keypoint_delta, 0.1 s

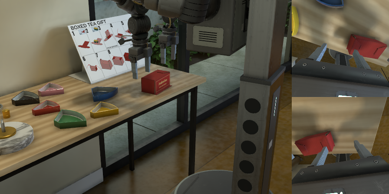R 96 511 1701, -2 100 -3, 55 4 84, 84. L -29 511 1509, 2 100 3, 55 -4 83, 84. Base. Camera 624, -1 38 92, 100 2 0

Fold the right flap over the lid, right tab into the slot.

R519476528493495490493505489 L481476471508493511508505512 B500500500
